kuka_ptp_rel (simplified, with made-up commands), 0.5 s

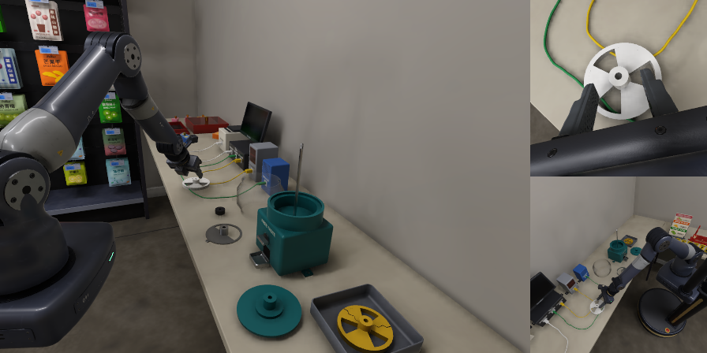R joints -71 63 74 1 0 -1, 283 632 57, 23 64 -73, 94 -34 -1, 50. Torso joints 590. Camera 439 -480 518, 10 92 -39, 99 -9 5

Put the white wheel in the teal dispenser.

PTP_REL {A1 -0.07, A2 5.31, A3 -6.51, A4 -0.92, A5 1.18, A6 0.98}
